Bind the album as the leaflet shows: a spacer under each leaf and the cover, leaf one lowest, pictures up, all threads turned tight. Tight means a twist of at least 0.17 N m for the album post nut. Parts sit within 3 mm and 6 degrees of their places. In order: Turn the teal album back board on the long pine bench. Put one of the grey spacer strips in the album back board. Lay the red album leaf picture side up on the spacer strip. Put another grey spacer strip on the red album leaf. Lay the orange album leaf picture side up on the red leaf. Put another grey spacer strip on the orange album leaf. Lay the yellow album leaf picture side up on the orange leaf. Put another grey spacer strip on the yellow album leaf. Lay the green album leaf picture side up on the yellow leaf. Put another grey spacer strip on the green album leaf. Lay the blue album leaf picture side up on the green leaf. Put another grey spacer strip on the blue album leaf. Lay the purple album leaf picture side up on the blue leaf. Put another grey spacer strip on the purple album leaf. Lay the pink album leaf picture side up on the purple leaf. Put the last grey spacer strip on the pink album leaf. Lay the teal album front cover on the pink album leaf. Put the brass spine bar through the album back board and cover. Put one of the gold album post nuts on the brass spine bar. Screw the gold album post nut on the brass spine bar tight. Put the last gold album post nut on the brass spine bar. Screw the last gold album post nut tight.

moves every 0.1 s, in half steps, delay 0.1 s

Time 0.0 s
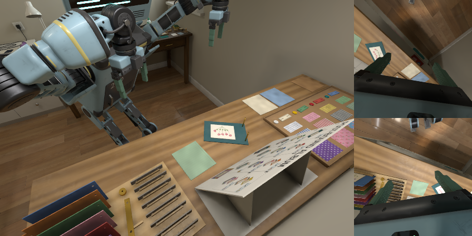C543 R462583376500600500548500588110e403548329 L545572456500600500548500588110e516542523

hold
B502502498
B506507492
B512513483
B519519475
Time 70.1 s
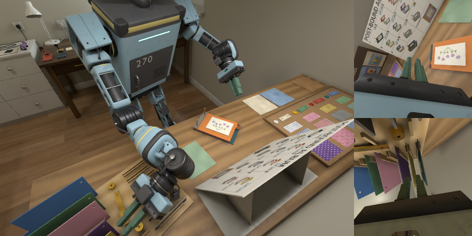C543 R461625276431536437567500426016e448613367 L563606394524554420449578537011e573609504

R482514480
R488508486
R494502493500500500484
hold
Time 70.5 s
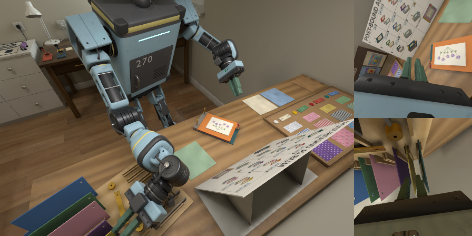C543 R458627273431536437567500426015e447613366 L563606394524554420449578537011e573609504

hold
hold
R500496500
R500476502
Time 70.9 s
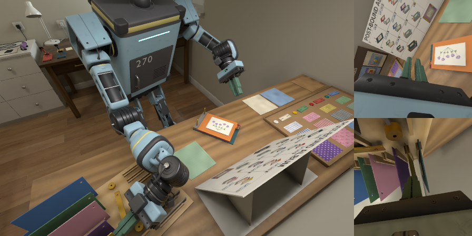C543 R458627273431536437568500426001e447613366 L563606394524554420449578537011e573609504

R506452509500498500500
R525440533498490507500
R545444563496480516500
R555460585496470524500
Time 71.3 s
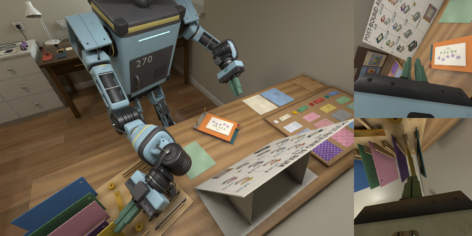C543 R464615280435532431573503432001e446617370 L563606394524554420449578537011e573609504

R558472597495466530500e470560551
R558484605498464533500e465556550
R556488605501464535500e467548550
R553494608503464536500e469540549
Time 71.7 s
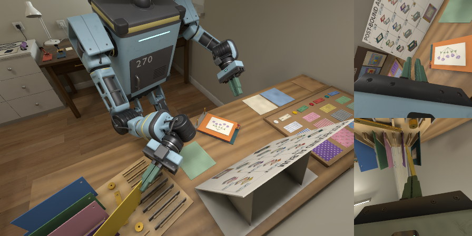C543 R476610302450518415586521454001e440629381 L563606394524554420449578537011e573609504

R553498610504466540500e478540559
R553502610505466542500e487538569
R551506611507466542500e482532560
R551506611504464540500
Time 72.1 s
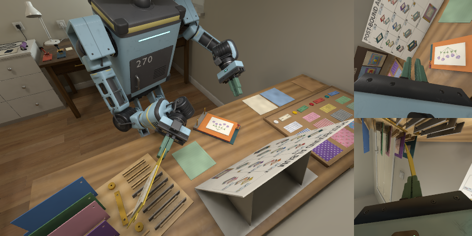C543 R488610327471510405585549479001e435637395 L563606394524554420449578537011e573609504

R553510608500462541500
R555514608499462544500
R555518610496460542500e474514529
R557520609494458541500e475510523
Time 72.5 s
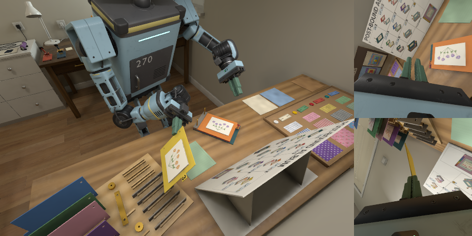C543 R500613351498505400568573502001e430641403 L563606394524554420449578537011e573609504

R557524609492460541500e481508521
R559528609488460540500e487508520
R561532608483460537500e490506517
R558534607480462536500e493504514
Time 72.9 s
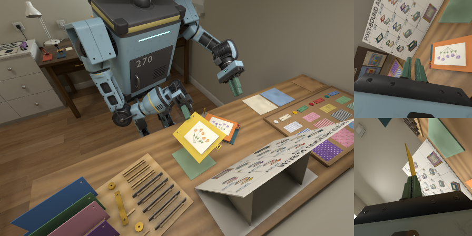C543 R513618376528500404540591512001e427643408 L563606394524554420449577537011e573609504

R558536605480462536500e499502511
R557542603479460538500e502500508
R554546596478462537500e503500503
R538546569485470529500
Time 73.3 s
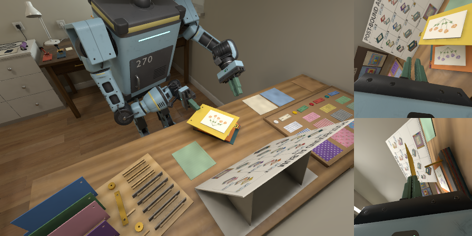C543 R525627398555497417510599504001e427643410 L563606394524554419449578537011e573609504

R524542537491478521500
R512528514495488512500
R503512503
R500502500
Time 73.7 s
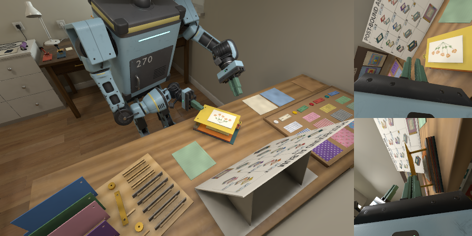C543 R528633404564500423500600499001e426643409 L563606394524554420449578537011e573609504

hold
hold
R497500503
R495500505
hold
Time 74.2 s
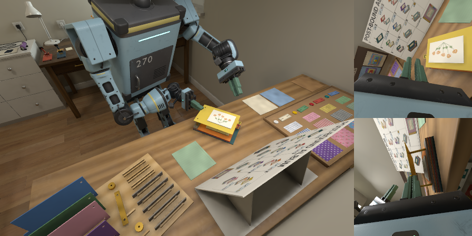C543 R528633404564500423500600500001e425643410 L563606394524554420449578537011e573609504

hold
hold
R500500500500502500500
hold
R500502502
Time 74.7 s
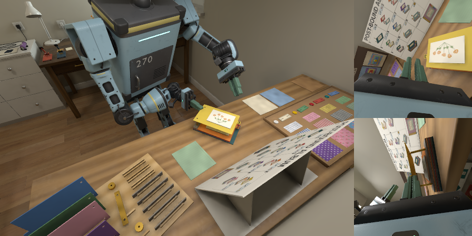C543 R528633404563500422500600500001e426643410 L563606394524554420449578537011e573609504

R500506500
R500510500
R500512500
R500510500
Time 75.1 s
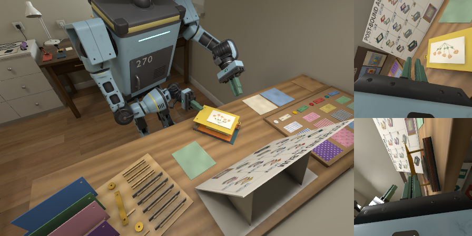C543 R528635405563500422500600500001e425643410 L563606394524554420449578537011e573609504

R500508500
R500508500
hold
R500500500
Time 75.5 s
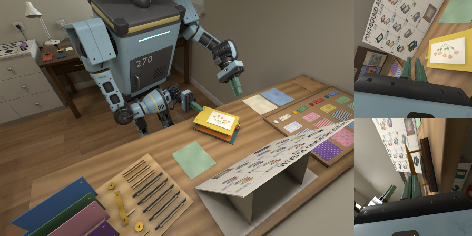C543 R528636405563499422500600499001e425643410 L563606394524554420449578537011e573609504

hold
hold
R500498500
hold
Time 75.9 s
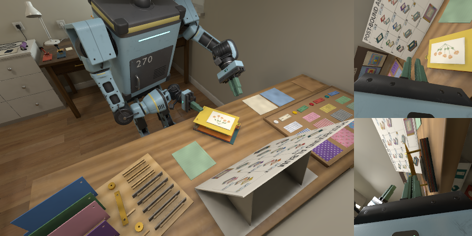C543 R528636405563500422500600500001e425643411 L563606394524554420449578537011e573609504

hold
R500504500
R500510500
R500522498
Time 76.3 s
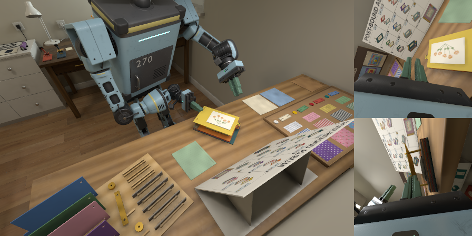C543 R528637405563499422500600499001e425643411 L563606394524554419449578537011e573609504

R500534498500500500510
R500530498502500501507
hold
R500500500502500500500
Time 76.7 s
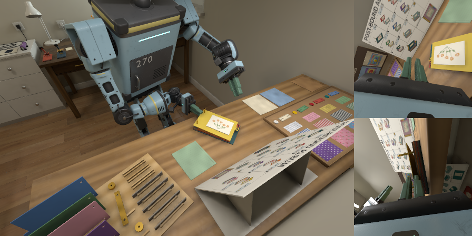C543 R528641404563500422500600499007e425643411 L563606394524554420449578537011e573609504

R495500503
R473500517
R450498523502498501500
R444492490513490509500
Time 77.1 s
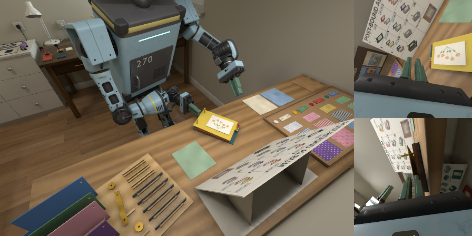C543 R522641407563501422499600500007e420644412 L563606394524554419449578537011e573609504

R449488447521482519500e425492433
R460486415526476522500e428478405
R470488398526476522508e435466393
R470490392525480525500e445454390
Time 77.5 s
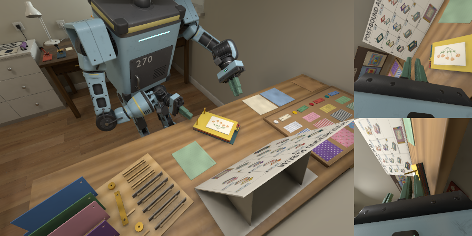C543 R513639391573524436483597517014e404640393 L563606394524554419449578537011e573609504

R466492391525486527500e454444394
R462494392526492528500e462436400
R458496393527498532500
R452496393528502536500
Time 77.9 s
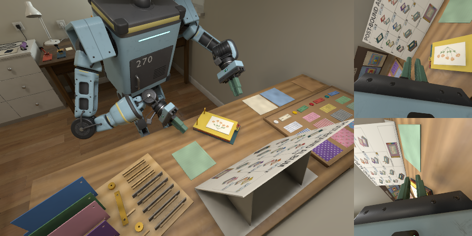C543 R504637366569551448461586533015e395626371 L563606394524554419449578537011e573609504

R446498394528506538500
R443498397529508542500
R439496398532510545500
R435492401534512545500
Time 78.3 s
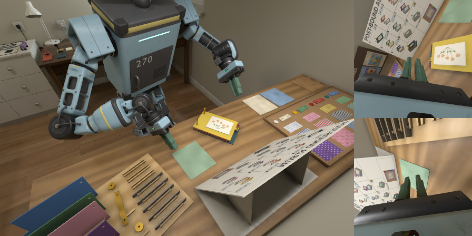C543 R492636343545580460440561553015e392611357 L563606394524554420449578537011e573609504

R432490404536514544500
R431486408539512546500
R432488414539510546500
R444504436535508541500
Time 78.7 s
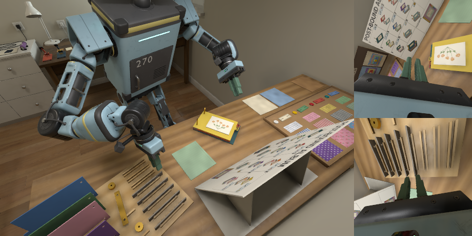C543 R476634322511598483432520570015e397599348 L563606394524554420449578537011e573609504

R461522460528506530500e537478484
R481520482517504516500e520486491
hold
hold
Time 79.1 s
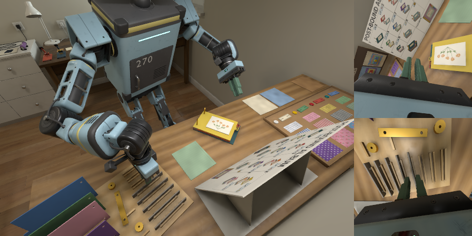C543 R471637316497600497432500573015e402596346 L563606394524554420449577537011e573609504

R500500500498500500500
R500504500
R500516500
R500528500
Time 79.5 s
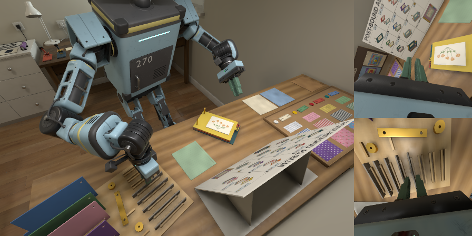C543 R471638316497600497432500573015e402597346 L563606394524554420449578537011e573609504

R500534498
R501532498
R502522500
R500512502500500500485
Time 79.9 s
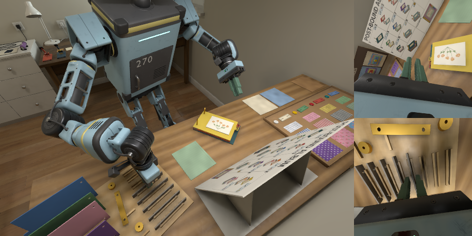C543 R471645316497600497432500573015e402599347 L563606394524554420449578537011e573609504

hold
hold
hold
R500496500
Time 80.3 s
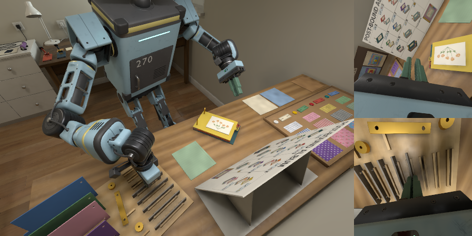C543 R471645316497600497432500574003e402599348 L563606394524554420449578537011e573609504

R502472501498498499500
R509450510495498495500
R535458539480496478500
R563478568465492461500
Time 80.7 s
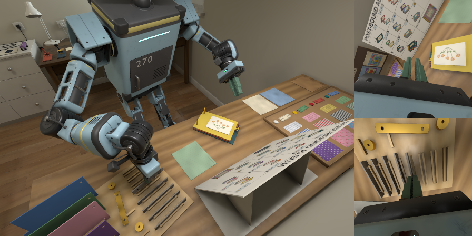C543 R475638320504599489431511572003e400598347 L563606394524554419449578537011e573609504

R576492588459488453500
R580498593458488449500
R579498597462486448500
R578490602464486447500
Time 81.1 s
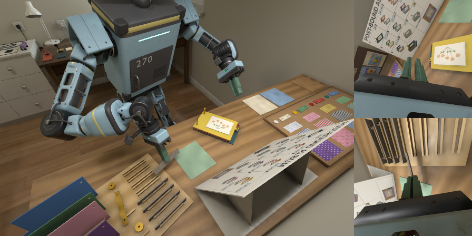C543 R492636340541583462438556555003e394607354 L563606394524554420449578537011e573609504

R572484603466486449500
R568480604469486450500
R565478607471488452500
R561478608472490456500
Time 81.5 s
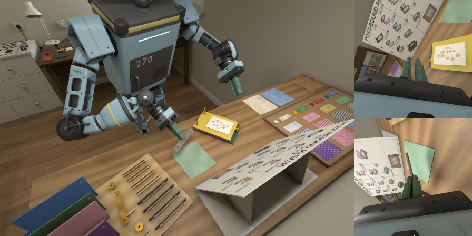C543 R507632364571550451462586533003e397622366 L563606394524554420449578537011e573609504

R558480607471492460500
R556484607472496462500
R552494606473498466500e543554586
R546504600472500472500e542540576
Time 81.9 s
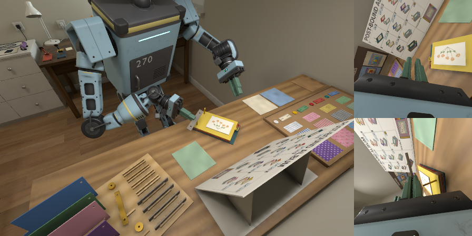C543 R520629388583517447487598512003e406637385 L563606394524554420449578537011e573609504

R532516570478500479500
R521524540485500483500
R508520516491498490500
R500510502
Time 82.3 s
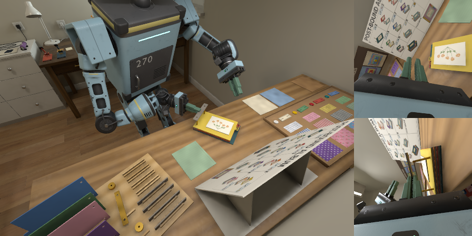C543 R525633399584500446500600500003e410640394 L563606394524554420449578537011e573609504

hold
hold
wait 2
R502502500500502500500
R504502499
